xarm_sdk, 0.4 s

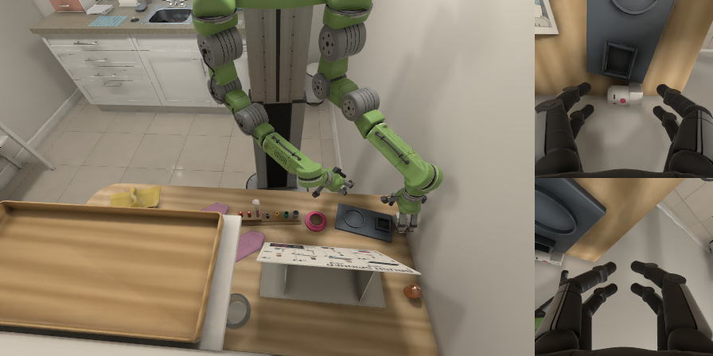R 350 246 905, -32 67 -67, -87 -48 -7, 20, tips 18 -18 146, 18 18 147, -18 18 146, -18 -18 146. L 498 428 883, 2 14 -99, -99 12 0, 92, tips 18 54 147, 18 -54 147, -18 -54 147, -18 54 147. Base. Camera 895 -57 1706, -59 -1 -81, 3 100 -3
right.set_servo_cartesian([350.0, 246.2, 904.9, -173.8, 47.4, -56.4])
right.set_gripper_position(132)
right.move_thumb(18.1, -17.7, 146.2)
right.move_index(18.4, 17.8, 146.8)
right.move_middle(-18.4, 17.8, 146.3)
right.move_ring(-18.4, -18.0, 146.3)
left.set_servo_cartesian([498.0, 427.9, 882.6, 179.9, 8.0, -97.1])
left.set_gripper_position(621)
left.move_thumb(18.4, 53.9, 146.9)
left.move_index(18.4, -54.2, 146.6)
left.move_middle(-18.4, -54.2, 146.6)
left.move_ring(-18.4, 54.2, 146.6)
base.move(0.0, 0.0, 0.0)

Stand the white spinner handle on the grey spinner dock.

right.set_servo_cartesian([349.9, 246.3, 904.9, -173.7, 47.3, -56.3])
right.set_gripper_position(133)
right.move_thumb(18.1, -17.4, 145.9)
right.move_index(18.4, 18.1, 146.9)
right.move_middle(-18.4, 18.1, 146.4)
right.move_ring(-18.4, -18.3, 146.4)
left.set_servo_cartesian([497.7, 439.4, 861.4, 179.8, 7.9, -95.9])
left.set_gripper_position(620)
left.move_thumb(18.4, 53.6, 146.7)
left.move_index(18.4, -53.7, 146.2)
left.move_middle(-18.4, -53.7, 146.2)
left.move_ring(-18.4, 53.7, 146.2)
base.move(0.1, 0.0, 0.0)
